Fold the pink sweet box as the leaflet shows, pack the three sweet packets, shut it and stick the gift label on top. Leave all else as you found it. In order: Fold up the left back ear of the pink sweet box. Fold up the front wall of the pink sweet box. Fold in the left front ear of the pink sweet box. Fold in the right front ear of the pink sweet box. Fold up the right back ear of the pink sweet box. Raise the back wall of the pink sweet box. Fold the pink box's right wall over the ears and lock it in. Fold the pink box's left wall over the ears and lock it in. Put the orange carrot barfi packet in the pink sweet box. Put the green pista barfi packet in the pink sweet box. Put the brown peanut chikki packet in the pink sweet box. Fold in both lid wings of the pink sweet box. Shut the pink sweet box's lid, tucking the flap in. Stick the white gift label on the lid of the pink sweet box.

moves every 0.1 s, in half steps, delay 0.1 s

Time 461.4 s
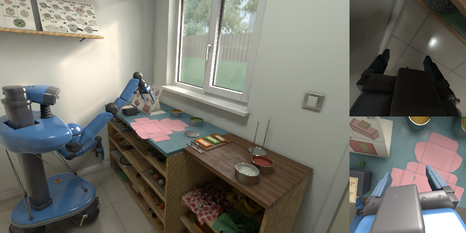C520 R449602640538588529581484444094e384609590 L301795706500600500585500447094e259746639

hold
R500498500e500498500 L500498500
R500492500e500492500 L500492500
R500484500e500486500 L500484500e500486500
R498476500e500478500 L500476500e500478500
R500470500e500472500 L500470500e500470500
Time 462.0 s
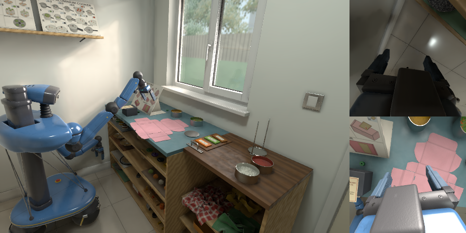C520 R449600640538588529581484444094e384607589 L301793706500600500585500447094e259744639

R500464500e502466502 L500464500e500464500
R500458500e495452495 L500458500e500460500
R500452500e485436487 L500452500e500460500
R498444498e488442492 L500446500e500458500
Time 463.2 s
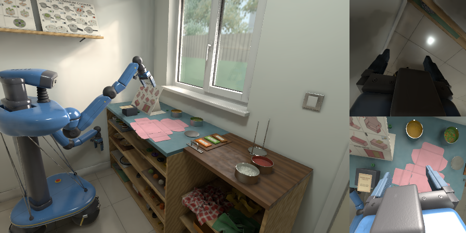C520 R449572640538588530581483444094e382576588 L301764706500600500585500447094e259716639

R500456500e500458500 L500456500e500458500
R502456502e500458500 L500456498e500458500
R502454502e500458500 L500454500e500458500
R500452500e500458500 L500454500e500458500
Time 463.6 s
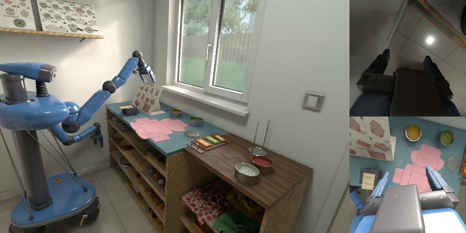C520 R449562640538588530581483444094e382567588 L301754706500600500585500447094e259706639

R500452500e500458500 L500454500e500458500
R500452500e500458500 L500456500e500458500
R500454500e500458500 L500456500e500458500
R500454500e500458500 L500456500e500458500
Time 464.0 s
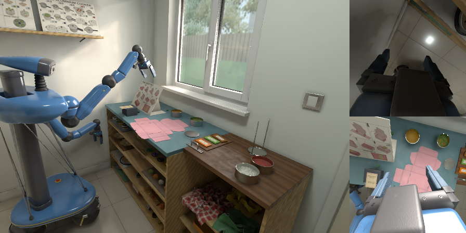C520 R449551640538587530581483444094e382557588 L301744706500600500585500447094e259696639

R500456500e500458500 L500456500e500458500
R500452500e500458500 L500454500e500458500
R500454500e500458500 L500456500e500458500
R502454500e500458500 L500456500e500458500
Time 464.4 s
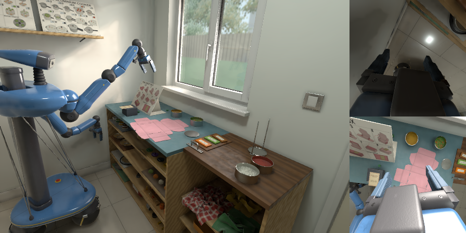C520 R449541640538587530581483444094e382547588 L301734706500600500585500447094e259686639

R502456502e500456500 L500456500e500458500
R500454500e500456500 L500454500e500458500
R500452500e500458500 L500454500e500458500
R500452500e500458500 L500454500e500458500
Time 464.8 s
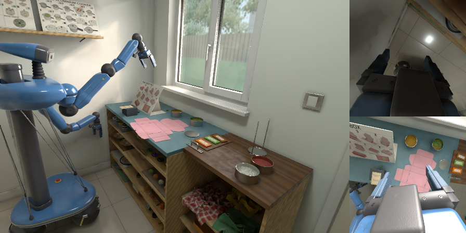C520 R449530640538587530581483444094e382534588 L301723706500600500585500447094e259674639

R500456500e500458500 L500456500e500458500
R500458500e500458500 L500460500e500458500
R500464500e505466505 L500464500e500458498
R500470500e517488513 L498470498e500464498
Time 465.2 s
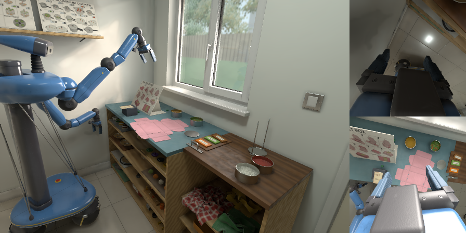C520 R449522640538588529581483444094e382527588 L301714706500600500585500447094e259666639

R500478502e512492510 L498478498e500474498
R502486502e502488502 L500484500e500484500
R500492500e498490498
hold
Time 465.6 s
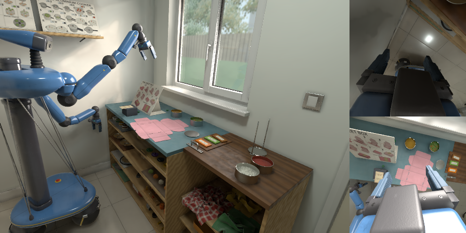C520 R450517640538588529581484444094e384524590 L301709706500600500585500447094e259660639

hold
hold
hold
R500496498e500496500 L500494500
R500486498e500488500 L500486500e500488500
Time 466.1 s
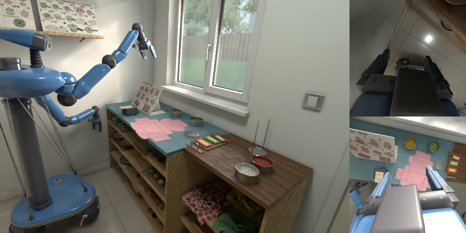C520 R449516640538588529581484444094e384523590 L301709706500600500585500447094e259660639

R498474498e500476500 L500474500e500476500
R498464498e500464500 L500464500e500466500
R500456500e485438489 L500456500e500460500
R500446500e485436489 L500448500e500458500
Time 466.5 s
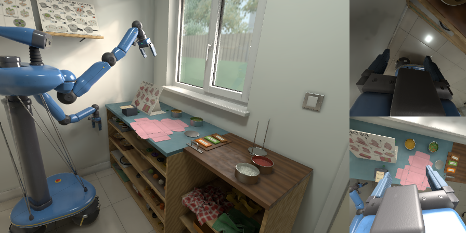C520 R449511640538588529581484444094e384518589 L301704706500600500585500447094e259655639

R498446498e495450497 L500448498e500458500
R500450500e500458500 L500452500e500458500
R502456502e500458500 L500458500e500458500
R502454502e500458500 L500456500e500458500
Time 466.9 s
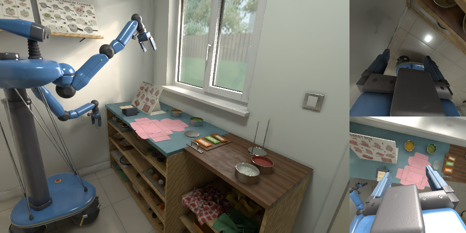C520 R449500640538587530581483444094e382505588 L301692706500600500585500447094e259645639

R500454500e500458500 L500456500e500458500
R500452498e500458500 L500454500e500458500
R500454500e500458500 L498454500e500458500
R500454500e500458500 L500454500e500458500
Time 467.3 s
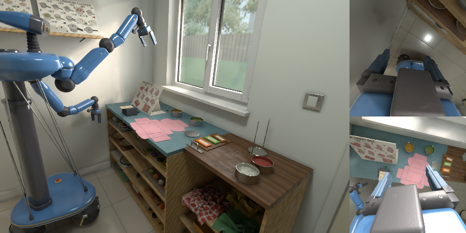C520 R449490640538587530581483444094e382495588 L301683706500600500585500447094e259635639

R500454502e500458500 L500456500e500458500
R500456500e500458500 L500458500e500458500
R500454500e500458500 L500456500e500458500
R502454500e500458500 L500456498e500458500
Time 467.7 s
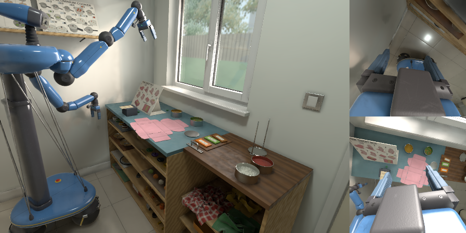C520 R449479640538588530581483444094e382483588 L301672706500600500585500447094e259623639

R500458500e500456500 L500460498e500458500
R500468500e517484513 L500468500e500458498
R500478500e517496513 L500478500e500472500
Re505496503
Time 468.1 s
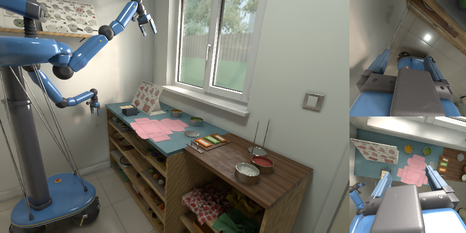C520 R449471640538588529581484444094e383478589 L301664706500600500585500447094e259616639

R500498500
Re498496498 L500496500
R498492498e500496500 L498492500
R500492498e500494500 L498490500
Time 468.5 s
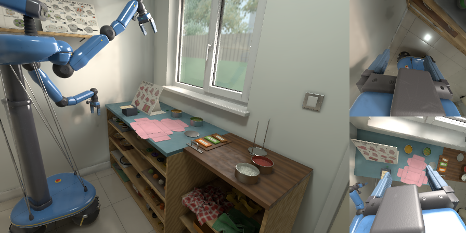C520 R449471640538588529581484444094e384477589 L301663706500600500585500447094e259614639

R500492500e500494500 L500492500
R500492500e500494500 L500492500
R500492500e500492500 L500490500
R500490500e498490498 L500490500
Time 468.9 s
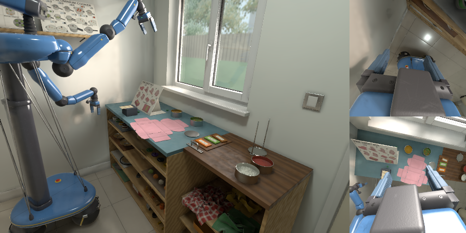C520 R449469640538588529581484444094e384476590 L301661706500600500585500447094e259613639

R498488498e500490500 L500490498
R498488498e500492500 L500490498
R500492500e500492500 L500490500
R500492500e500492500 L500492500
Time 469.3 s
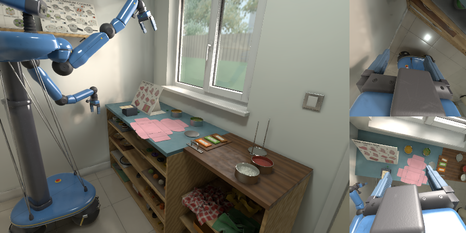C520 R449467640538588529581484444094e384473590 L301659706500600500585500447094e259610639

R500492500e500492500 L500492500
R500494498 L500494500
R500496498 L500494500
R500496498e498496498
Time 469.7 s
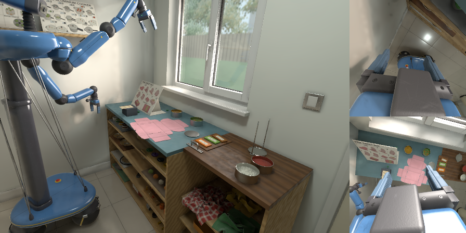C520 R449465640538588529581484444094e384472590 L301658706500600500585500447094e259609639

R498496498
hold
hold
hold
